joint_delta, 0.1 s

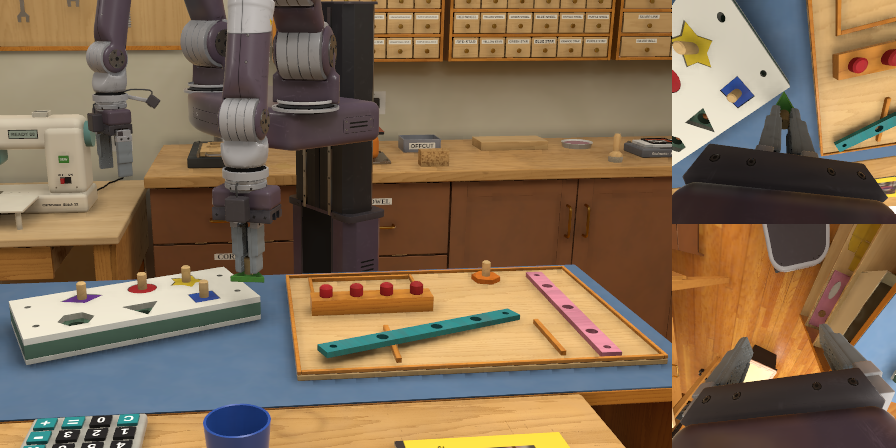R joints -12 11 38 118 0 13 12, 324 -132 167, 0 0 -100, 0 100 0, 94. L joints 41 35 28 99 -2 17 -3, 334 429 107, -1 1 -100, -59 81 1, 13. Torso joints 848. Base. Camera 925 1455 501, -57 -77 -27, -80 60 0

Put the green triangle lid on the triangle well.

R500500500500502500497500 L434537476446517540470487 B500500500
